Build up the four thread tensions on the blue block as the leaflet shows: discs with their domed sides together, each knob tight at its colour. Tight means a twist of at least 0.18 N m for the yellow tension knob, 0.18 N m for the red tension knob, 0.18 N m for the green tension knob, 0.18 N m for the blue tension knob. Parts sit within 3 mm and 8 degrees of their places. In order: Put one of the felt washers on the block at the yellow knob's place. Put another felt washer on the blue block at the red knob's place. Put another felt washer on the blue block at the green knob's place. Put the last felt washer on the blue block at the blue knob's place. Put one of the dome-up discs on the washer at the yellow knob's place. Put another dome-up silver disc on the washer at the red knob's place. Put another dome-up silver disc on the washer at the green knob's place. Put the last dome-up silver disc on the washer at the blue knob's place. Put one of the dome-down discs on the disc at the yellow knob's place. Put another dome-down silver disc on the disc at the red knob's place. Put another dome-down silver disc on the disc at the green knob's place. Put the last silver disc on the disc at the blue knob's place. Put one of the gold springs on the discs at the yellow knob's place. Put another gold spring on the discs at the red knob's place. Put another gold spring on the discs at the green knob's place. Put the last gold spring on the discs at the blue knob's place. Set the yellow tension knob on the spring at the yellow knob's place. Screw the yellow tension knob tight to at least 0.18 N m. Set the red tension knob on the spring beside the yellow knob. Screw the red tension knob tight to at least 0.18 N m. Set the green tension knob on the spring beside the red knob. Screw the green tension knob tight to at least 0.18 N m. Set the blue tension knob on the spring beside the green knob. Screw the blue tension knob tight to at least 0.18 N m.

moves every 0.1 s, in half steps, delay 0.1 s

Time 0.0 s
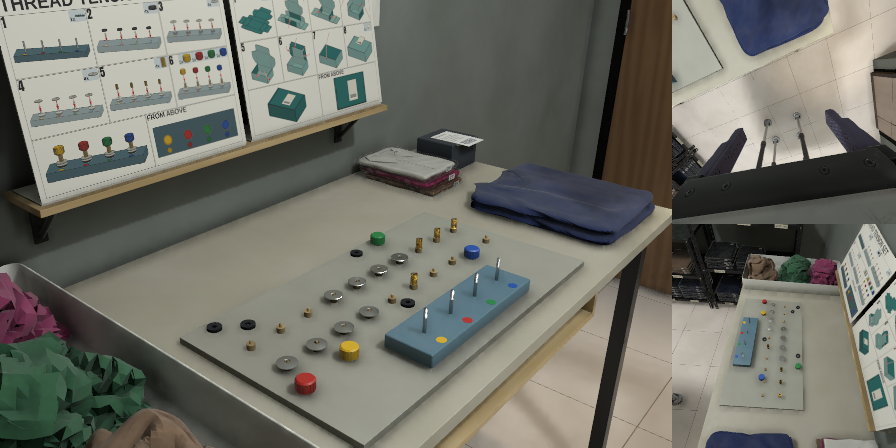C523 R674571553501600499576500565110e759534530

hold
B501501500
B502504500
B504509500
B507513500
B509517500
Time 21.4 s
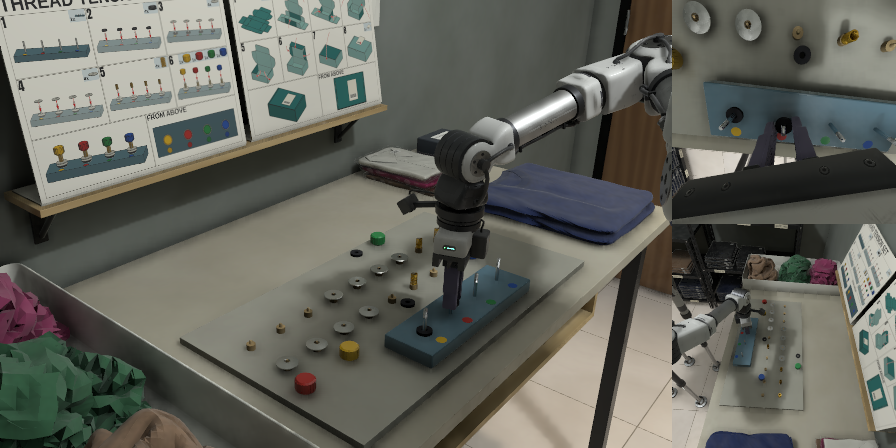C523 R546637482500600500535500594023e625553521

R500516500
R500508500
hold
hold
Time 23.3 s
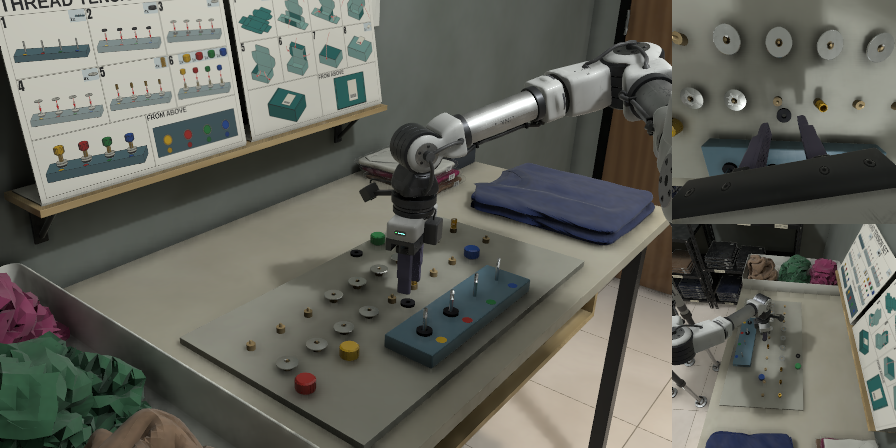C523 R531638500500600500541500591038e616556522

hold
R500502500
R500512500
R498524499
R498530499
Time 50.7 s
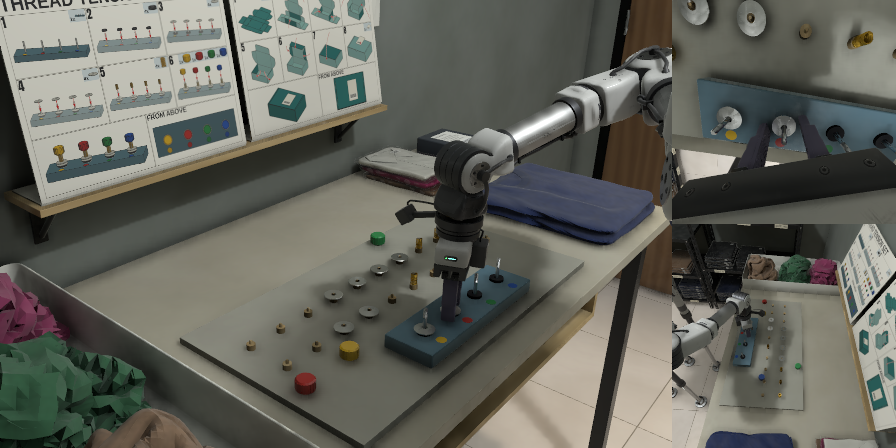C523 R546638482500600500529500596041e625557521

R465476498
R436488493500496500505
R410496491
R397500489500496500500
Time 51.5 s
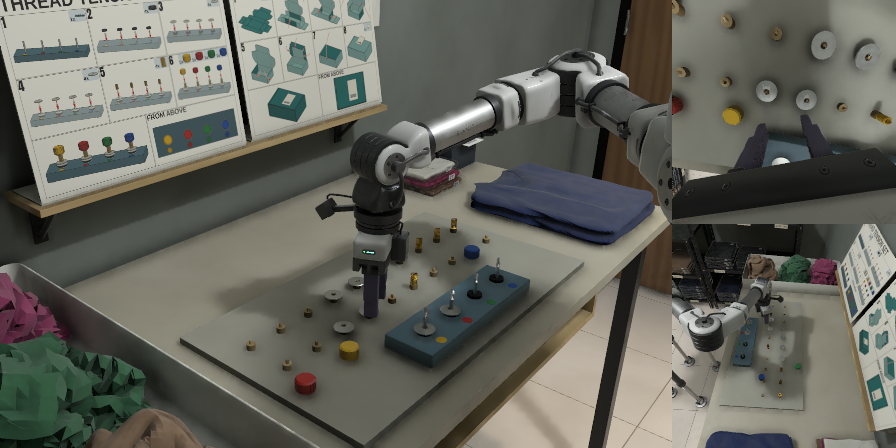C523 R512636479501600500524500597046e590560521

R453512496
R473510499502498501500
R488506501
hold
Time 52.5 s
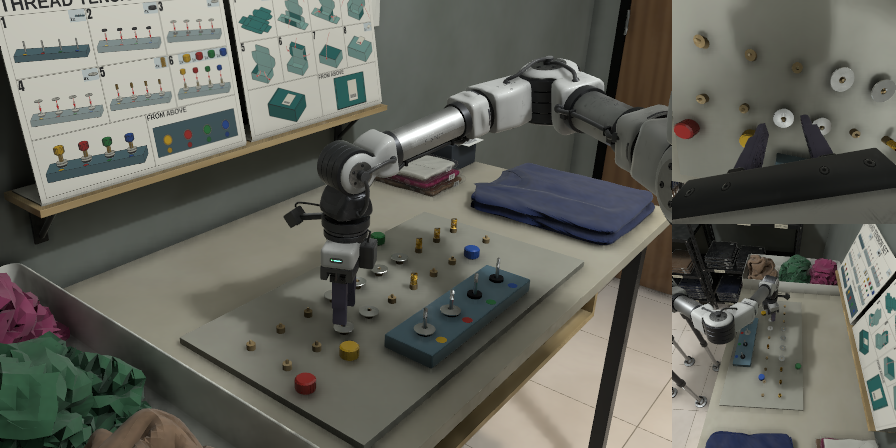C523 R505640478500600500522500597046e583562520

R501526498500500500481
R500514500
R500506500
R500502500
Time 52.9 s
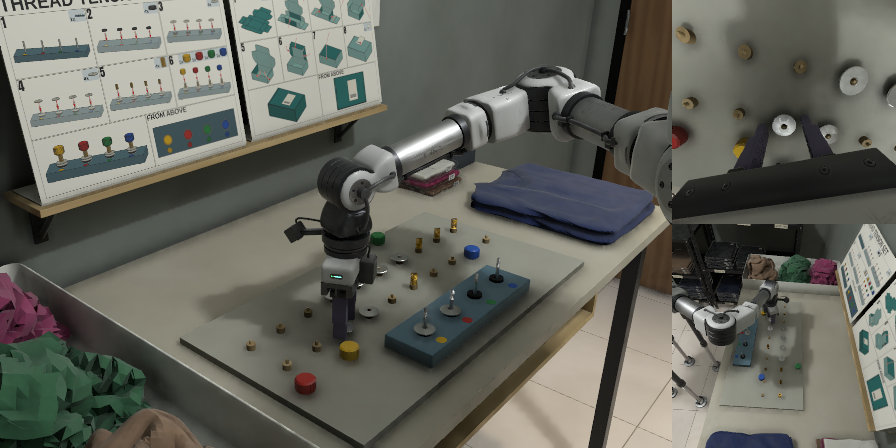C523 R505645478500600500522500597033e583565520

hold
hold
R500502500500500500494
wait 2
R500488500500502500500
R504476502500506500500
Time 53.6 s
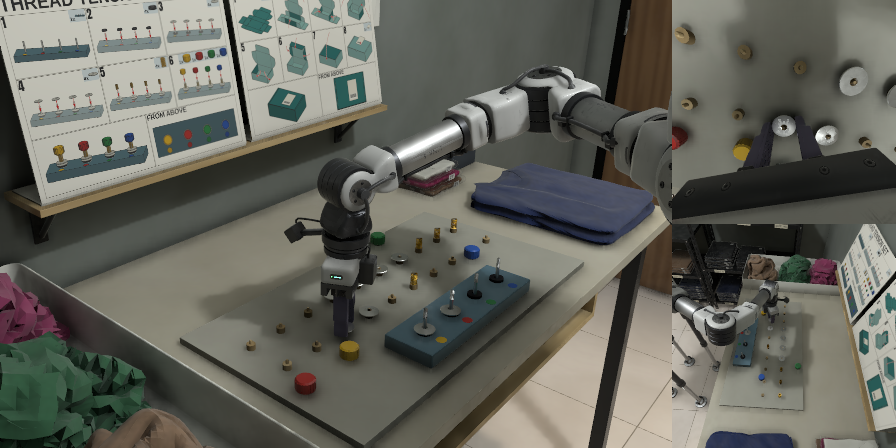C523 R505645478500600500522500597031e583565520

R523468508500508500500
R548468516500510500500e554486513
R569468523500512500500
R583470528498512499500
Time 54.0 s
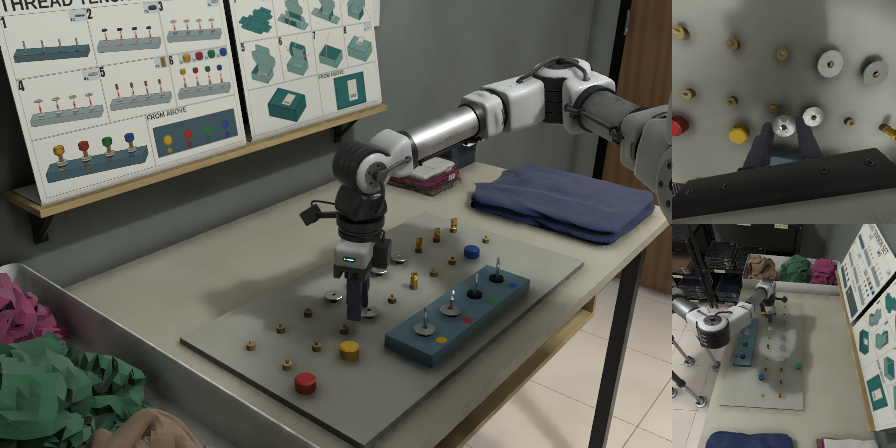C523 R514637481500600501530500595031e593561522

R588470530498512499500
R590472531500512500500
R590474531500512500500
R591478529501512498500
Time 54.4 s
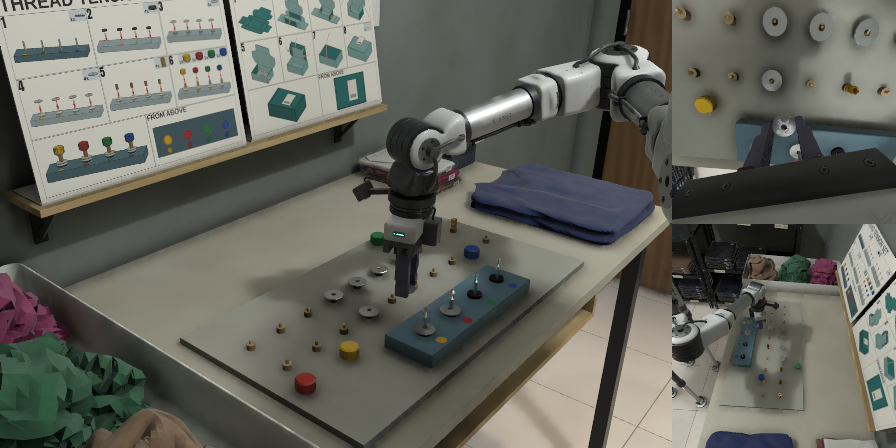C523 R531632487499600500538500593031e610557523

R590480531501512498500
R586484529498510499500
R575490526498510499500
R560496520501512498500
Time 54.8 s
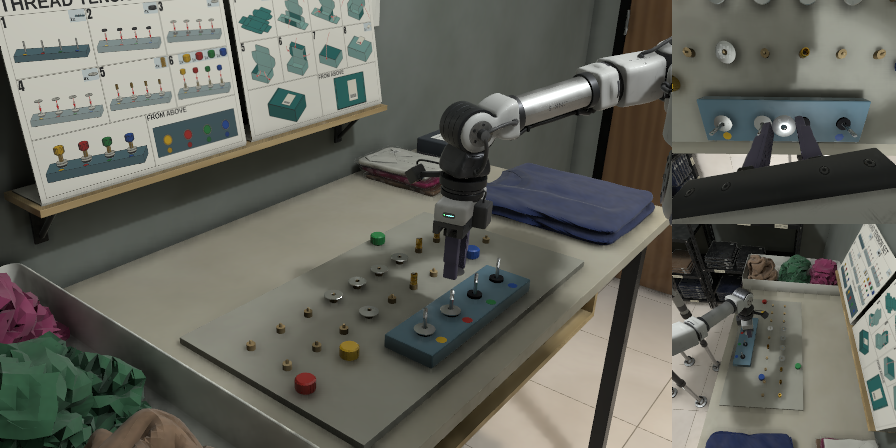C523 R550628493499600499545501589031e634552518

R538504513
R520508508500504500500
R507506504
R502504501500502500500
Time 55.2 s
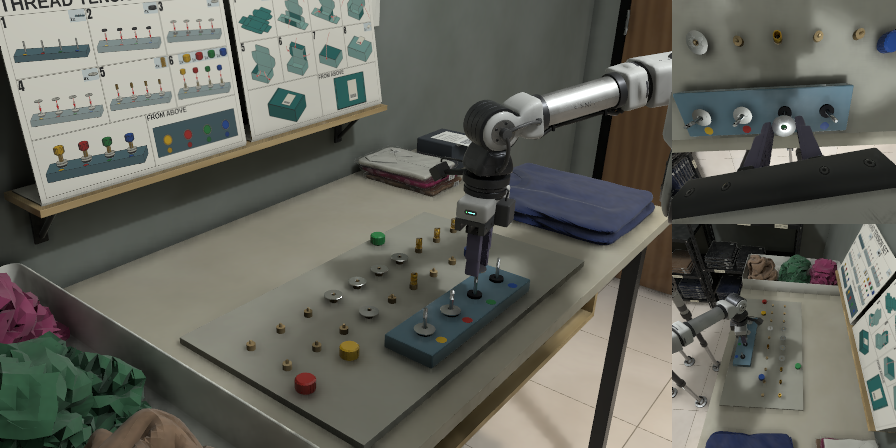C523 R557628496500600500550500587031e644552514

hold
hold
R500504500
R500508500
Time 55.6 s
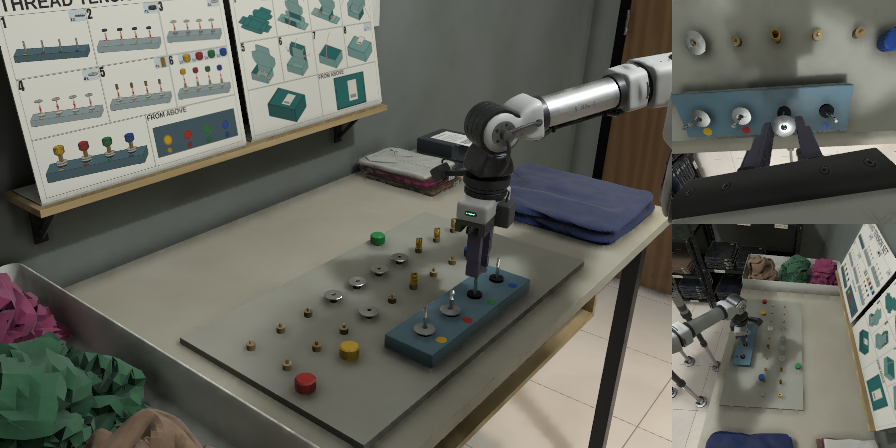C523 R557629496500600500550500586031e645552514

R500512500
R500518500
R500528500
R500536500
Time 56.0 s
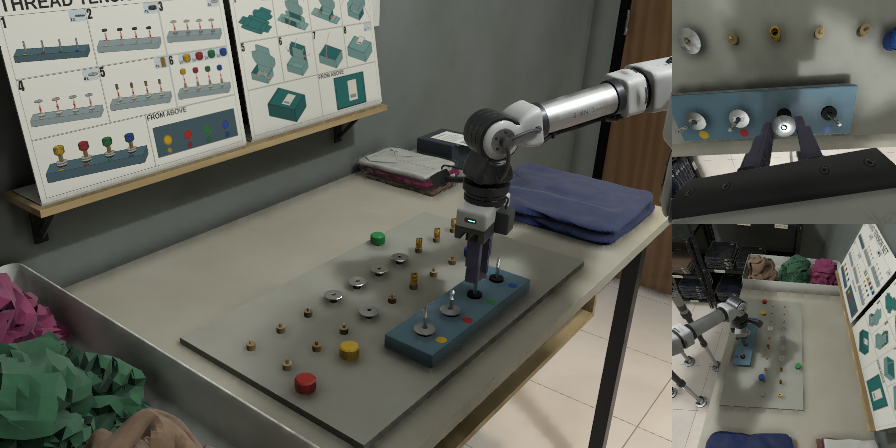C523 R557633496500600500550500586031e644554515

R500534500
R500526500500500500510
R500516500
hold
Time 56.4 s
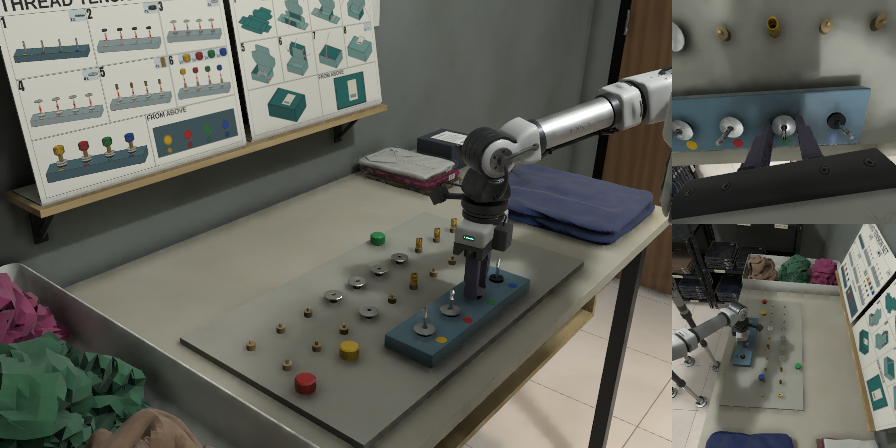C523 R557639496500600500550500586039e643557516

R500502500
hold
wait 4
R498486499500498500500
R492474498500494500500
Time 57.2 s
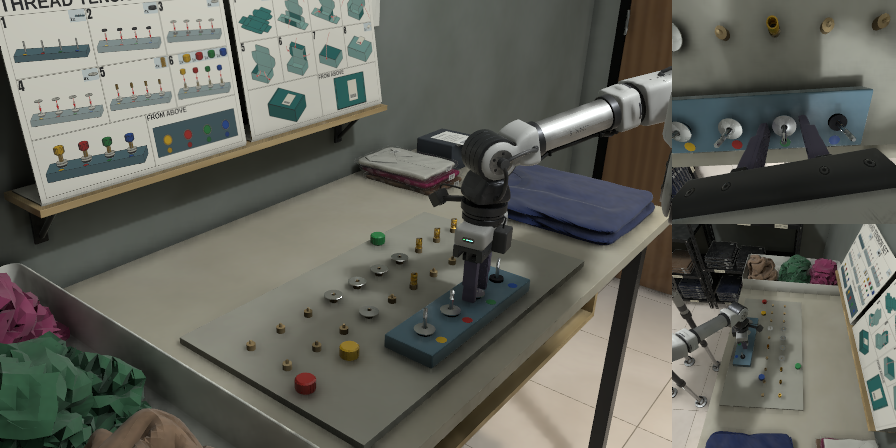C523 R557639496500600500550500586041e643557516

R463476494500492500500
R430488491500490500505e427508527
R407496488500488500500
R396500486500488500500
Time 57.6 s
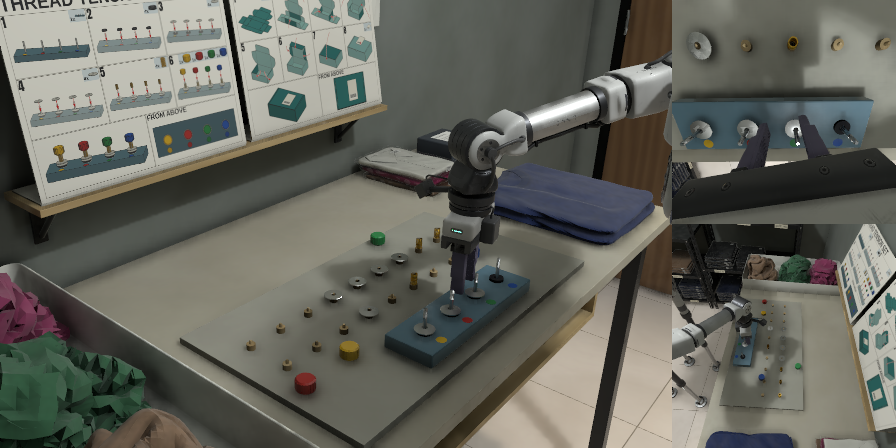C523 R547635495500600500544500590041e629557520

R393504485500488500500
R396508484500488500500
R410510487500490500500
R426510491499490502500
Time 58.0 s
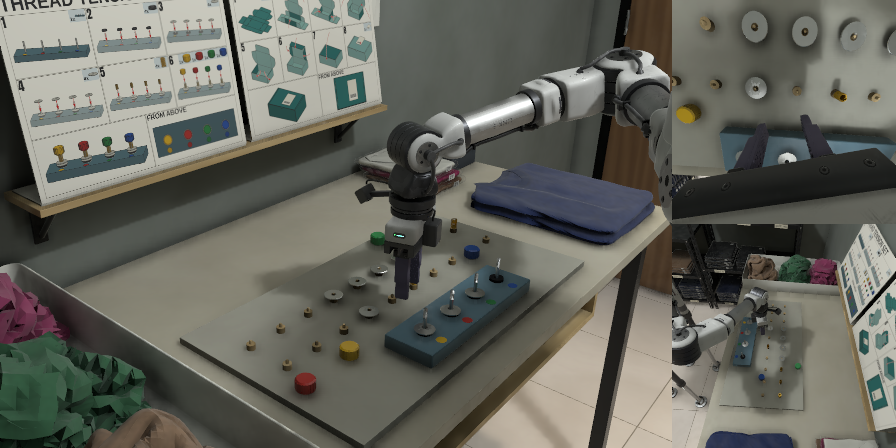C523 R524636491501600500536500593046e605560523

R449510494501492503500
R471510496502494501500
R488506498
hold
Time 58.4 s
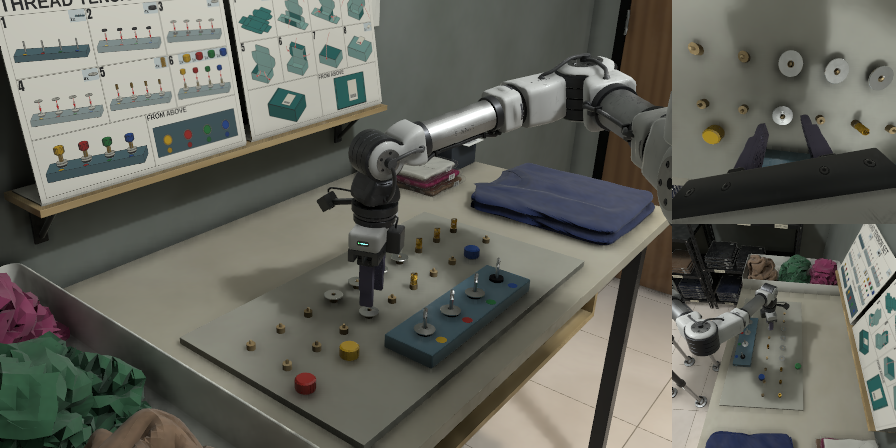C523 R515638490500600500531500595046e598561523

hold
hold
hold
R500514500
R500530500
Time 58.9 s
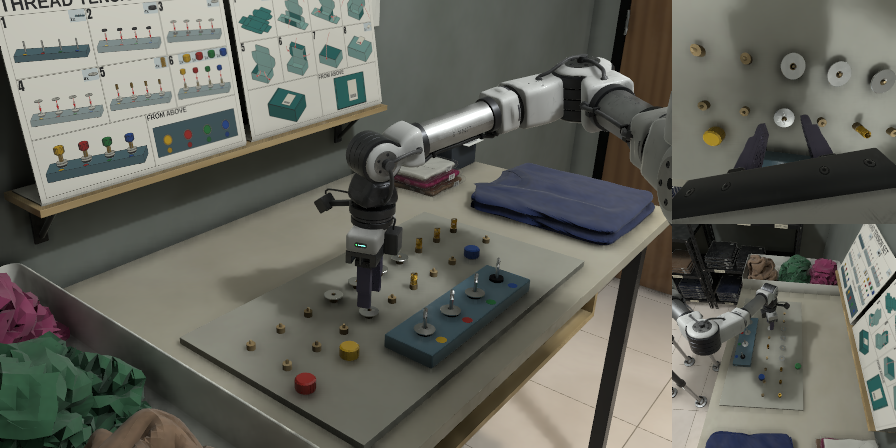C523 R515639490500600500531500595046e597561523

R500532500
R500524500500500500481
R500514500
R502508501
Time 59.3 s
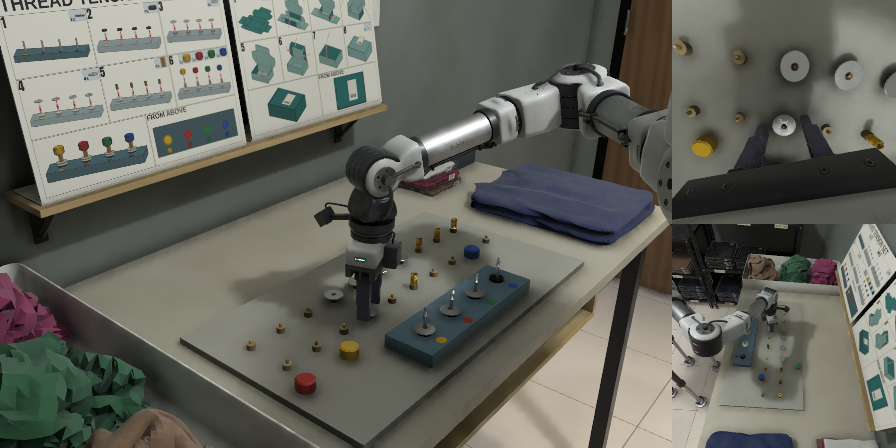C523 R515645490500600500531500595046e597564523

hold
R500500500
hold
hold
R500500500500500500495
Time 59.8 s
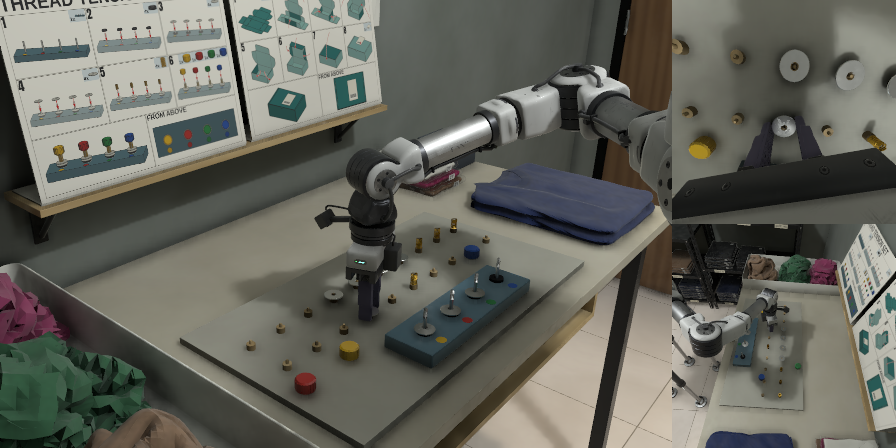C523 R515645490500600500531500595031e597565523

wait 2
R500484500500504500500
R504468500499508502500
R525456509500512500500
R547450518500516500500
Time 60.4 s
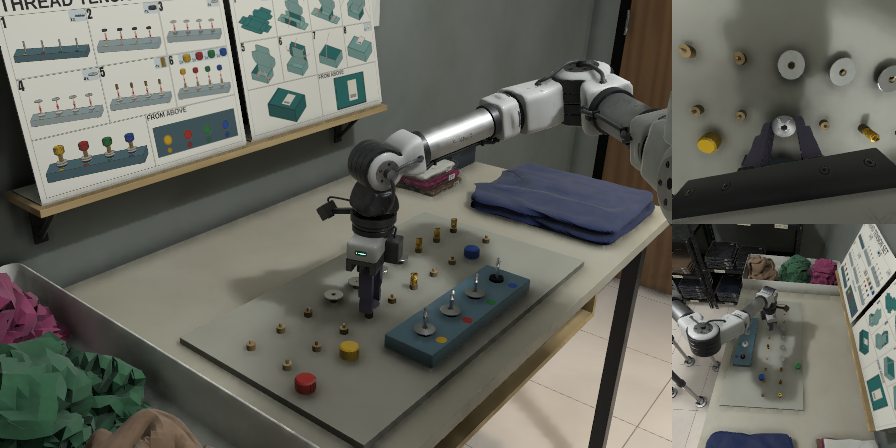C523 R516641490500600500535500594031e598563523

R568454525498518499500e580478502
R584462530498518499500
R591472534500516500500
R592476535500516500500
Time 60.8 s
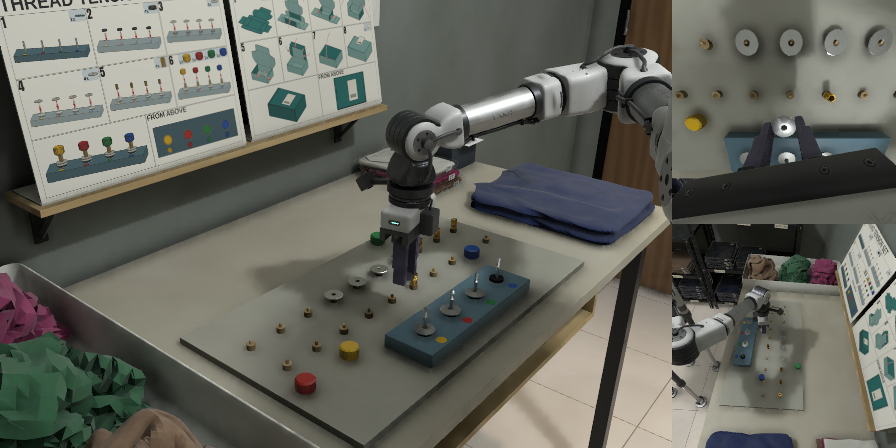C523 R531631496500600500547500588031e614558523

R593480533499518497500
R593484533501518498500
R592490535500518500500
R591494534500518500500
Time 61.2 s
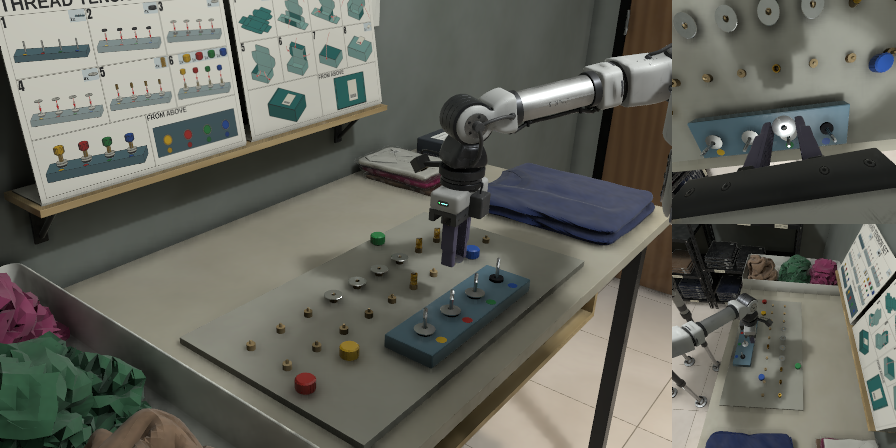C523 R551627503500600500558500582031e637553517

R577500529501516498500
R562504524501516498500
R542510515498512499500
R523512508498508499500
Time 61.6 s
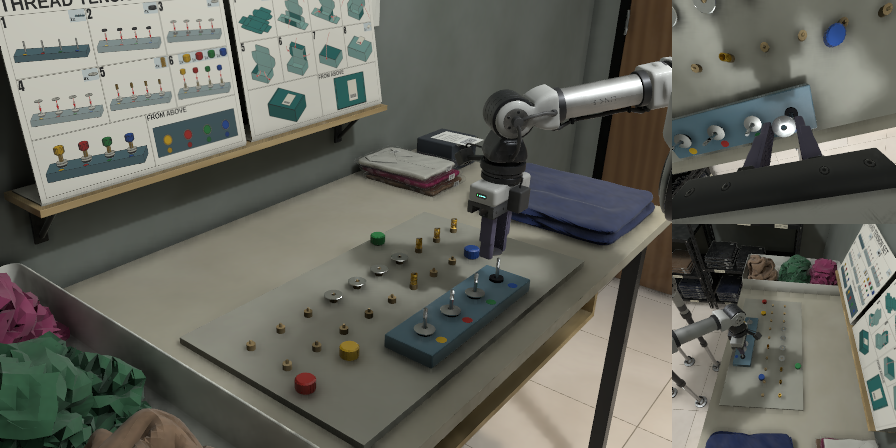C523 R567628509500600500568500574031e655552509

R507508504
hold
R500500500
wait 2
R500504500
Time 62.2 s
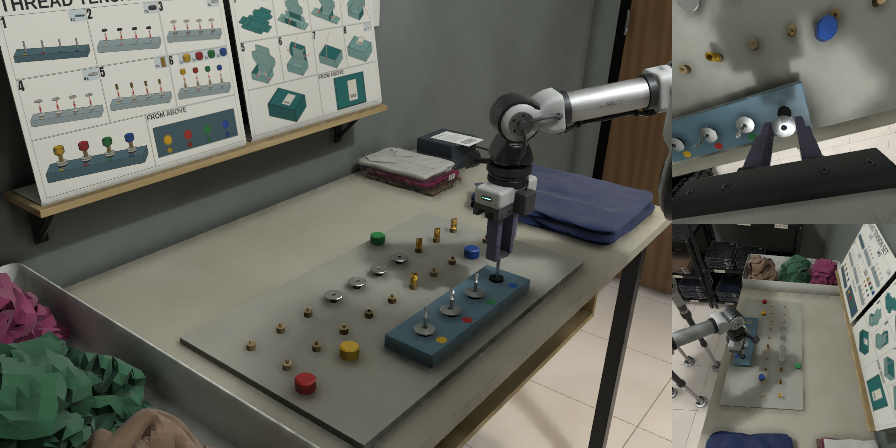C523 R569629510500600500569500572031e658553507

R500508500
R500514500
R500518500
R500528500
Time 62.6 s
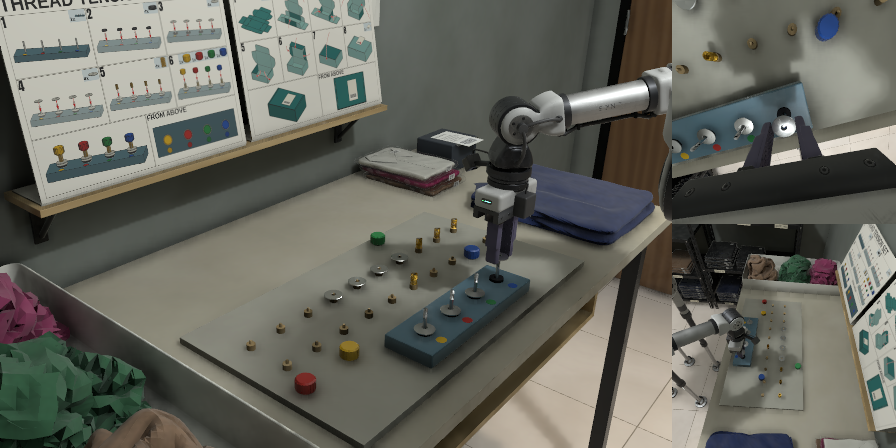C523 R569631510500600500569500572031e658554507

R500538500
R500534500
R500524500502500501510
R500514500
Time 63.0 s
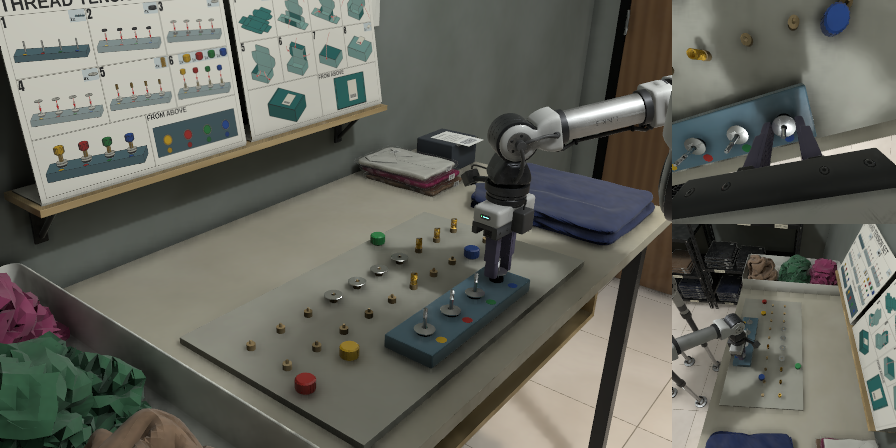C523 R569638510500600499569500572031e657557508

R500508500500500500500
hold
hold
hold
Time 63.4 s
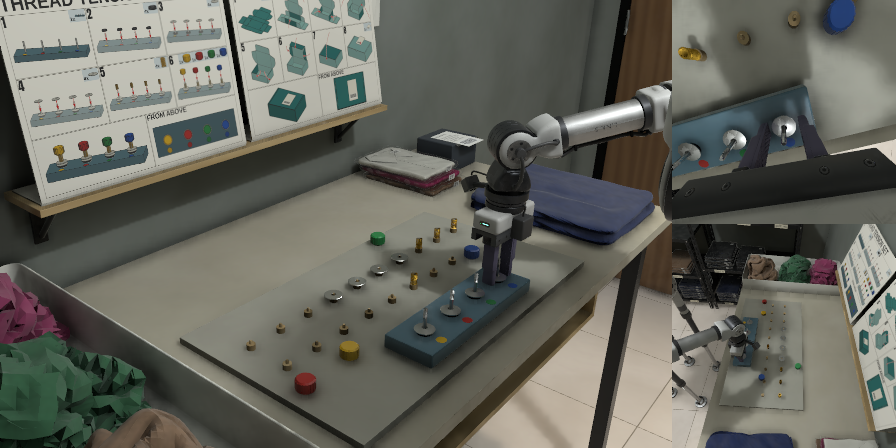C523 R569640510500600500569500572041e657558508

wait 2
R498486499
R492476503
R468478510
R440486520500500500505
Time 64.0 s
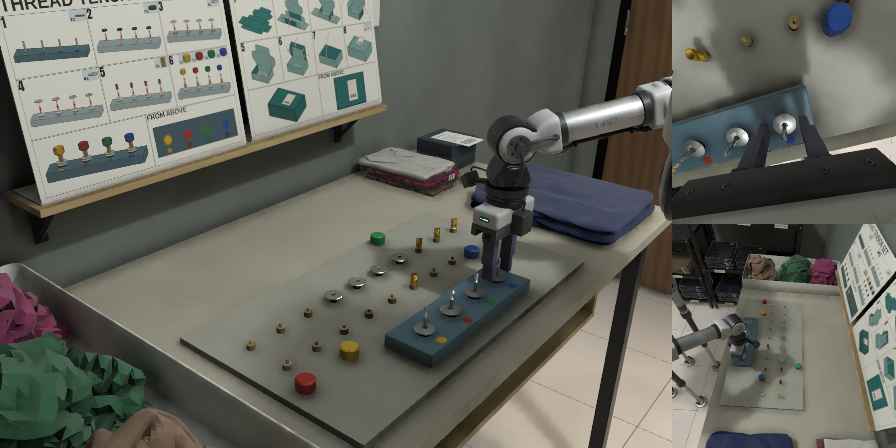C523 R567636510500600500569500572041e654556510

R418494527e424512541
R405498531e410520543
R400500531e408516538
R402502532
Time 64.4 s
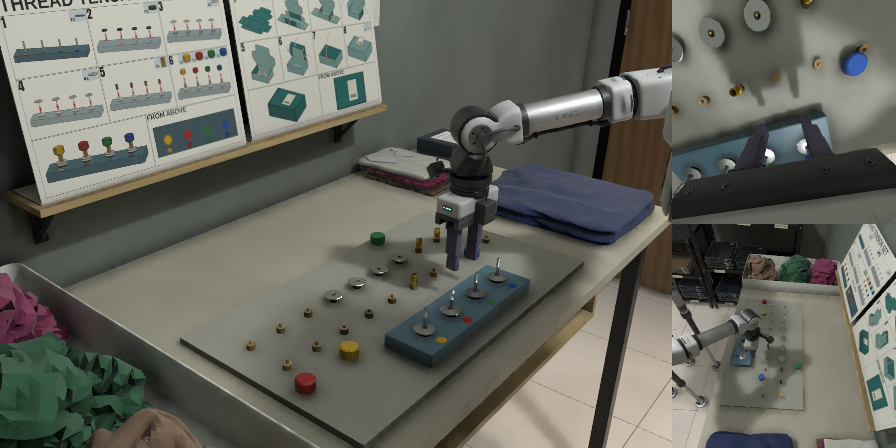C523 R549635516500600500569500572046e636559519

R405504531
R407506530
R419508525
R434510522
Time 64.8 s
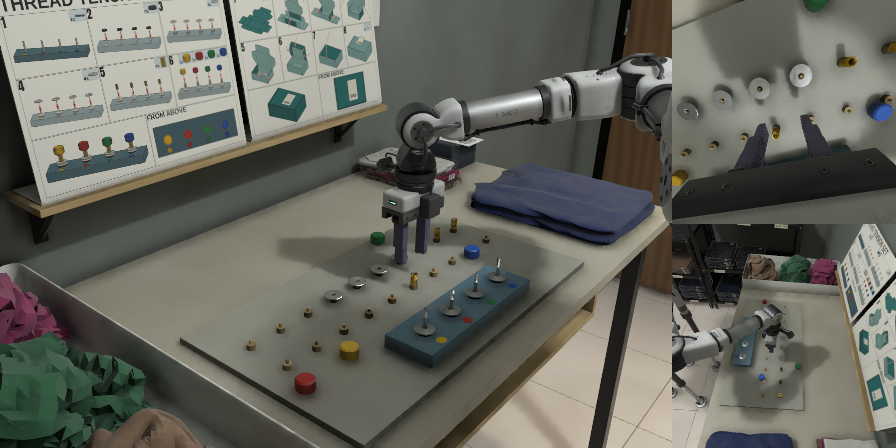C523 R529636523501600500569500572046e616562523

R456510515
R475510509
hold
R497502501
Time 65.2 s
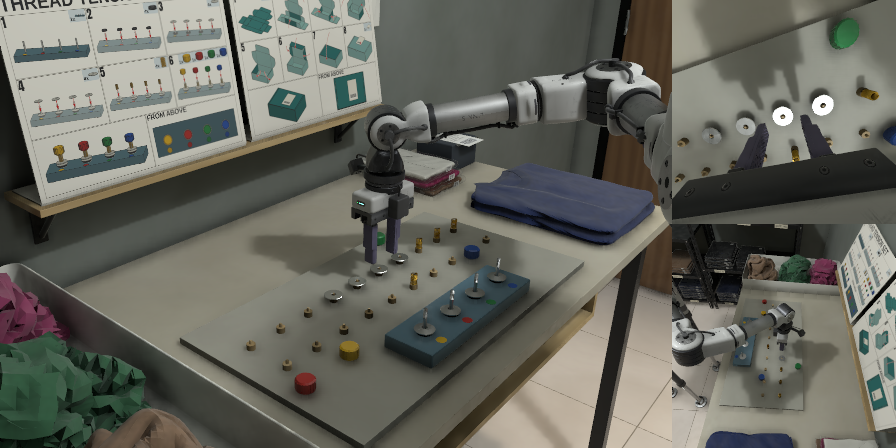C523 R521638526501600500569500572046e610563523

hold
hold
R500514500
R500528500
R500530500
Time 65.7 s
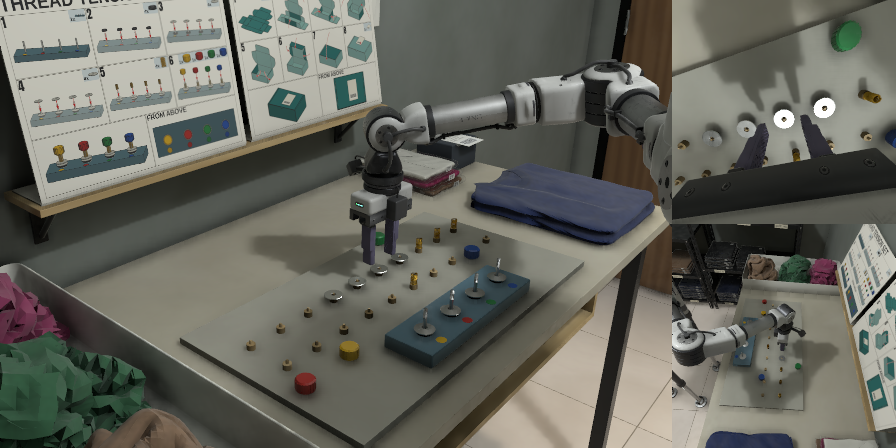C523 R520641526500600500569500572046e609565523

R500522500500500500481
R500514500
hold
hold
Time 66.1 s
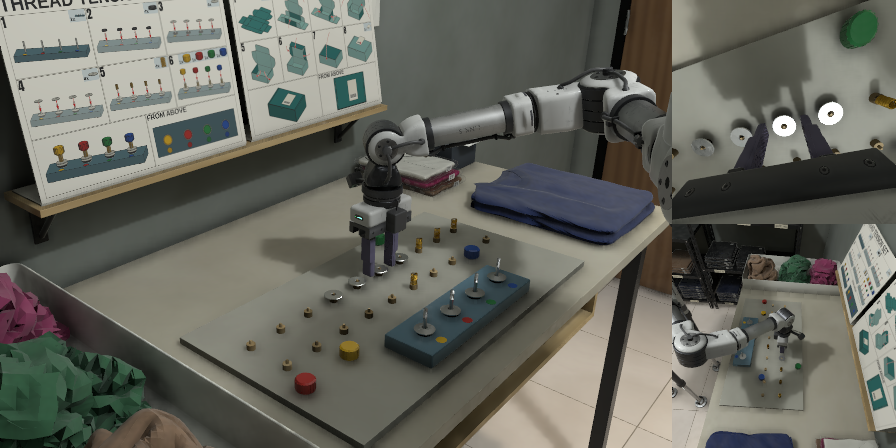C523 R520645526500600500569500572034e609567523

hold
hold
R500500500500500500494
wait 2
R502486501500498500500
R502470496500494500500
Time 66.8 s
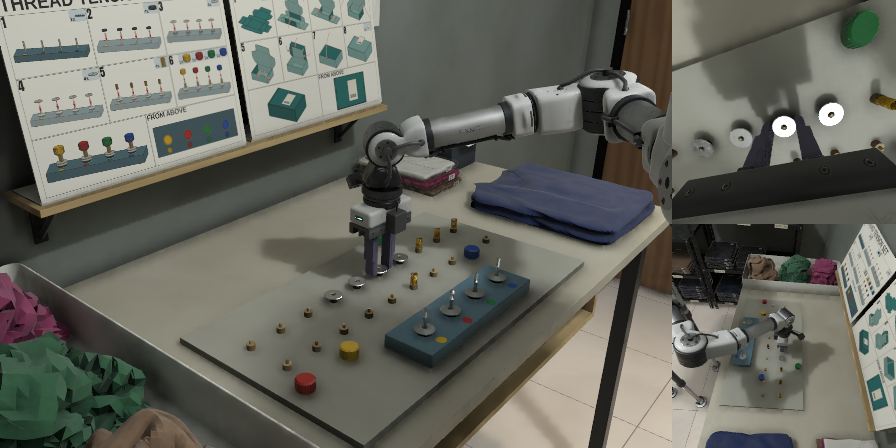C523 R520645526500600500569500572031e609567523

R507456474500488500500
R513452450500484500500
R517456428500484500500
R521466412498484499500
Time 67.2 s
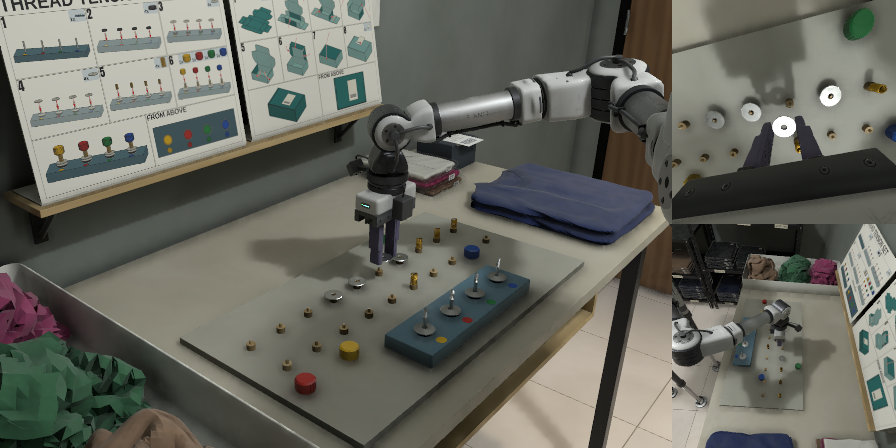C523 R522635518500600501562500578031e611562523

R523474404498484499500
R523480404500484500500
R523484404500484500500
R522488401498484499500
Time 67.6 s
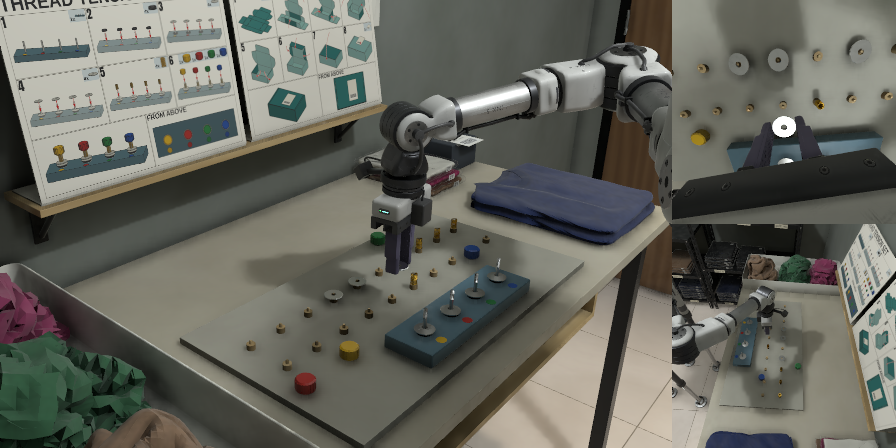C523 R527630498500600501552500585031e614557523

R522490401498484499500e486498502
R522492406498484499500
R519496420500484500500
R516500436500486500500
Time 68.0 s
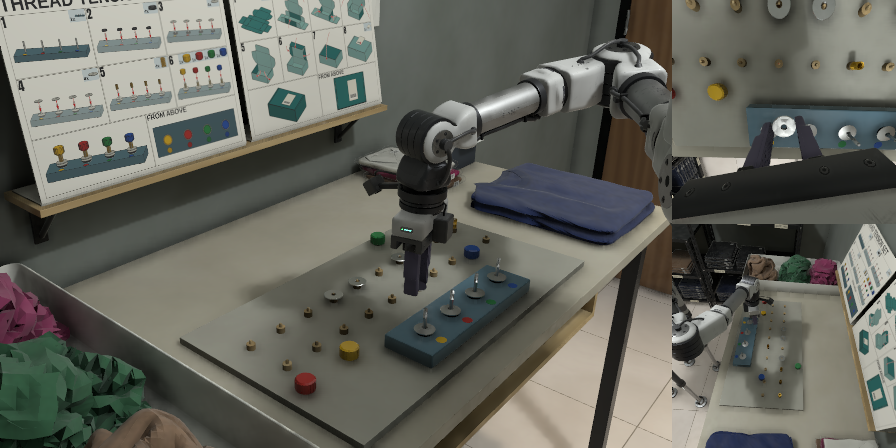C523 R532628477500600500541500591031e611555523

R510504455498490499500
R507506474498494499500
R504504488
R500502496500498500500
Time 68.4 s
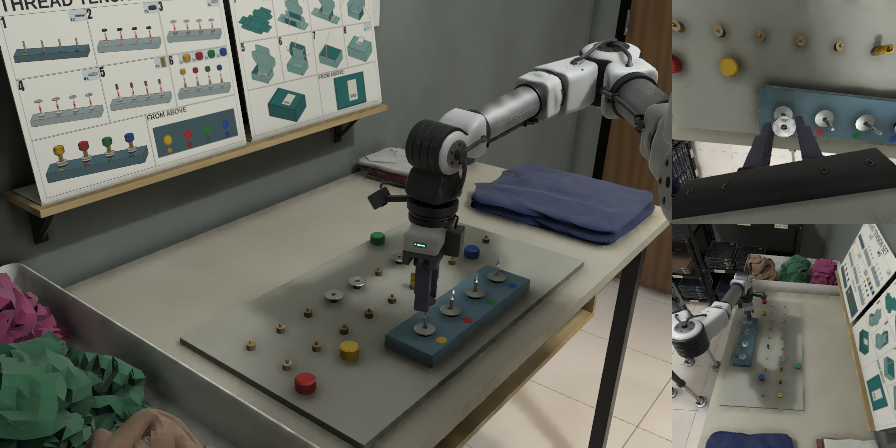C523 R534628469500600500535500594031e606555523

hold
R500500500
hold
R500504500
R500508500
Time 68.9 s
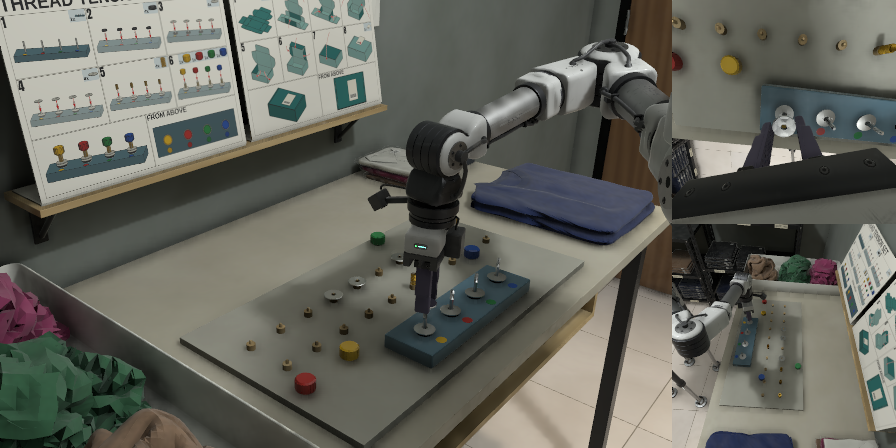C523 R534629469500600500535500594031e606555523

R500512500
R500518500
R500526500
R500532500
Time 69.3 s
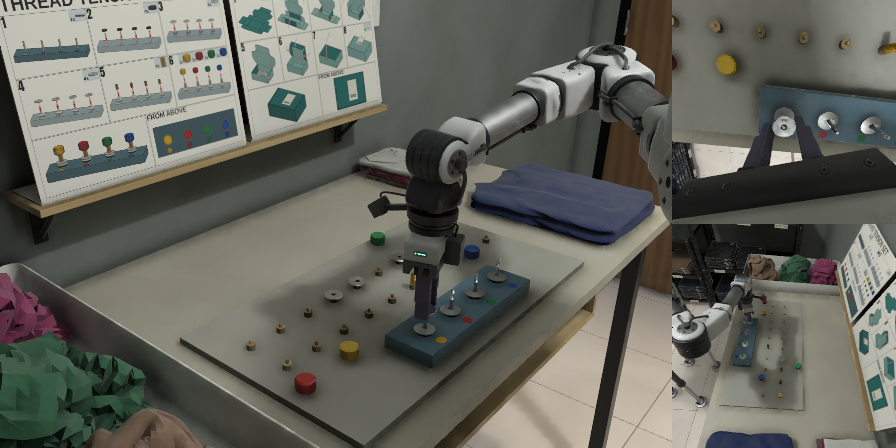C523 R534633469500600500535500594031e605557523

R500530500
R500522500500500500510
R500514500
hold
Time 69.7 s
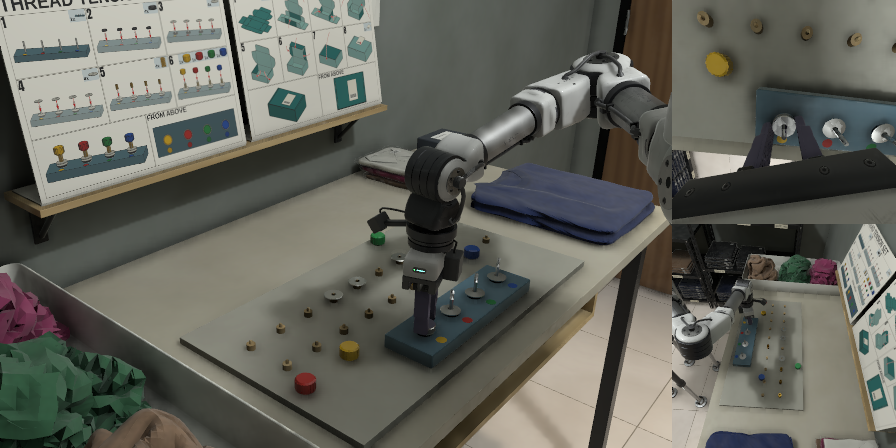C523 R534638469500600500535500594031e605560523

R500502500
hold
hold
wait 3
R499488502500502500500
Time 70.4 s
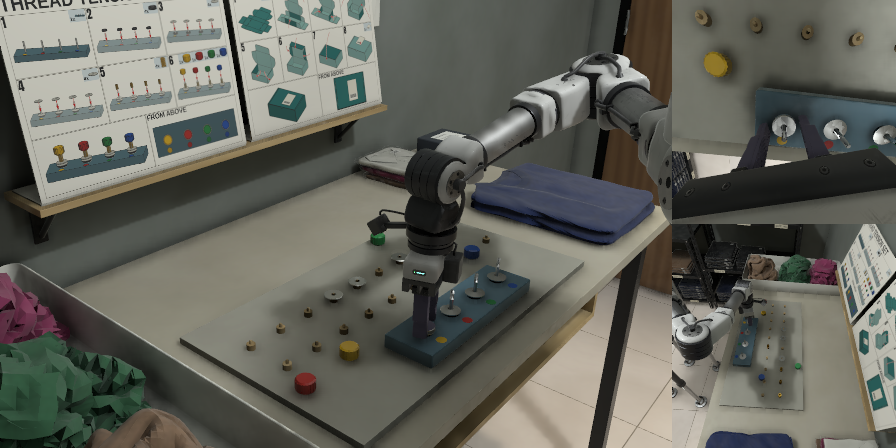C523 R534638469500600500535500594041e605560523

R495476504
R480478521500504500500
R460488542500506500505
R443496558500506500500
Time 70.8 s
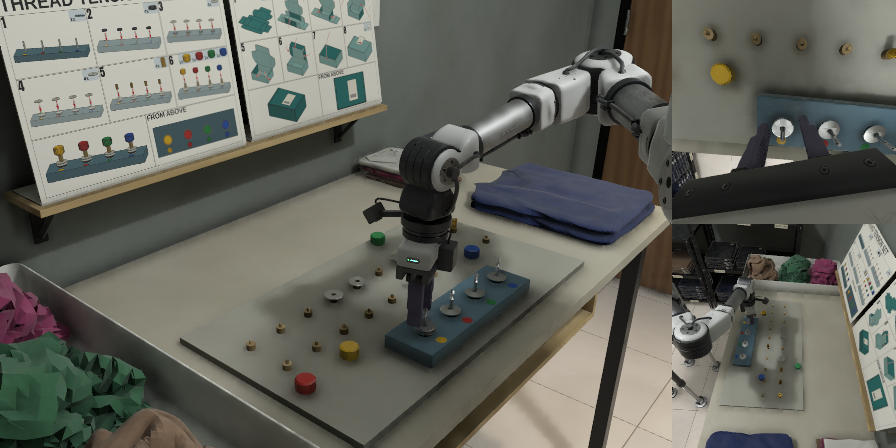C523 R531634472500600500537500593041e605558523

R433500564500506500500
R431504568500506500500e467516498
R430506569500506500500
R431508568502508501500
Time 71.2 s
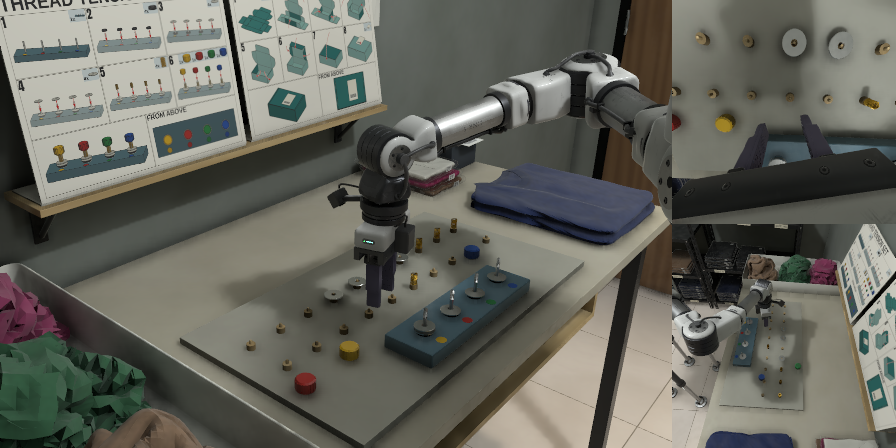C523 R515635488501600499542500591046e597561523

R434510565502508501500
R443510556501506503500
R456510545501506503500
R471512530
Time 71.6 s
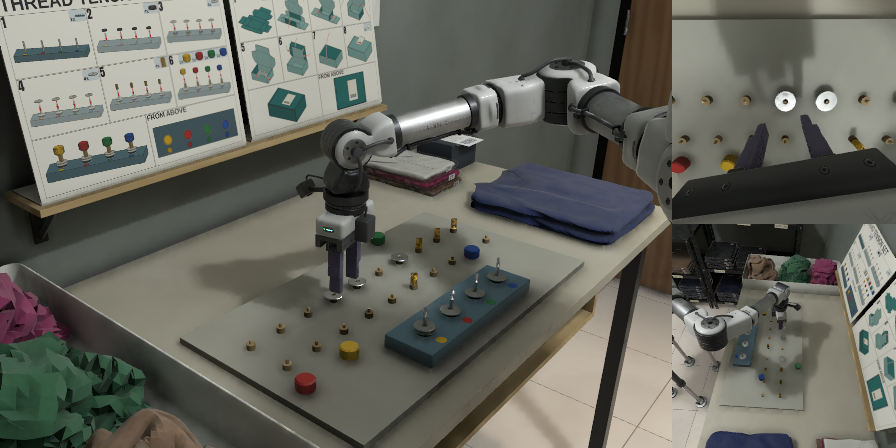C523 R504637499500600500546500589046e591562522

R483510516500502500500
R492506507
hold
hold
